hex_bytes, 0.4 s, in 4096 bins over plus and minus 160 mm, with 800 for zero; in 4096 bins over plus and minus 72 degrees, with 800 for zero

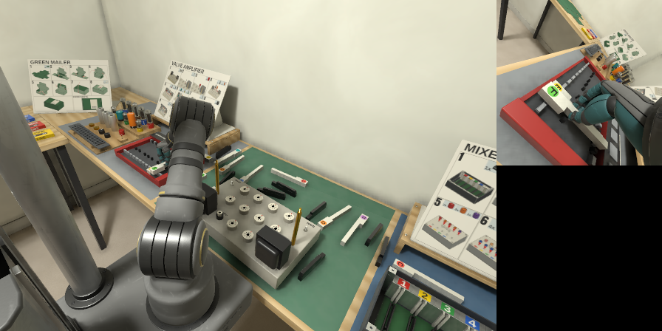R -300 553 826, -3 100 0, -81 -2 59, 7, tips 13 32 106, 18 52 107, 3 51 107. Base. Camera 610, 3 56 83, 100 -5 0

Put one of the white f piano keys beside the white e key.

80380080F800800800FFF800800800800800800800800800800800800
